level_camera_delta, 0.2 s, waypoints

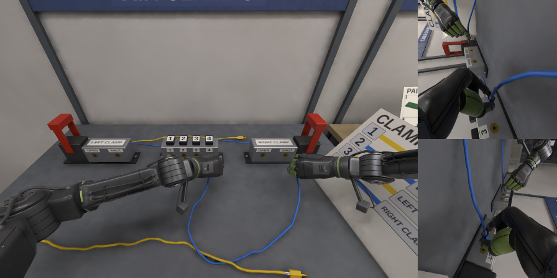R 302 471 446, -6 63 77, -100 2 -9, 2, tips 17 36 124, 16 61 126, 7 45 62, -10 43 56, -22 42 51. L 5 479 458, -4 64 77, -100 0 -6, 4, tips 13 -32 125, 16 -57 127, 7 -45 63, -10 -43 56, -22 -42 51. Base. Head 0 37. Camera 532, 0 61 79, 100 0 0

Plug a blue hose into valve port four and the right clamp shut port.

R501500483500500500498t501514495i502485495m500501500r500500500l500500500 L501500483500500500496t503481494i503518494m500500500r500500500l501501500 B515500500
